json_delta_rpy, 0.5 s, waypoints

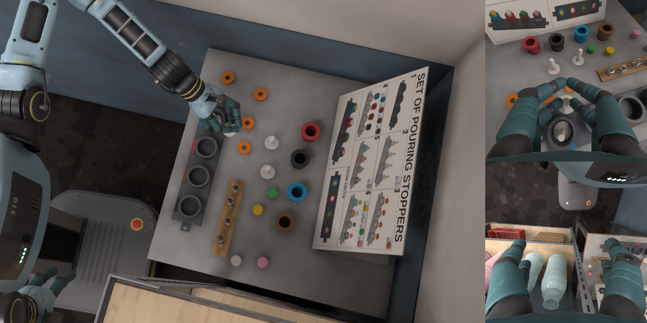R 234 -133 348, 0 0 -100, 0 100 0, 112, tips 19 -66 131, 19 66 131, -19 66 131, -19 -66 131. L 476 344 104, 66 -26 -71, -37 -93 -1, 0, tips 19 7 130, 19 -6 130, -19 -12 131, -19 13 131. Base. Camera 573 -37 1295, -5 24 -97, 99 16 -1

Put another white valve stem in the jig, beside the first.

{"right": {"position": {"x": 0.1, "y": -0.5, "z": 0.0}, "thumb": {"thumb_x": 0.0, "thumb_y": 0.1, "thumb_z": 0.0}, "index": {"index_x": 0.0, "index_y": -0.1, "index_z": 0.0}, "middle": {"middle_x": 0.0, "middle_y": -0.1, "middle_z": 0.0}, "ring": {"ring_x": 0.0, "ring_y": 0.1, "ring_z": 0.0}}, "left": {"position": {"x": -54.3, "y": -54.6, "z": 0.8}, "rotation": {"roll": -0.3, "pitch": -0.1, "yaw": -17.4}, "thumb": {"thumb_x": 0.0, "thumb_y": -2.5, "thumb_z": -0.6}, "index": {"index_x": 0.0, "index_y": 2.7, "index_z": -1.1}, "middle": {"middle_x": 0.0, "middle_y": 5.0, "middle_z": -1.9}, "ring": {"ring_x": 0.0, "ring_y": -5.0, "ring_z": -1.9}}}
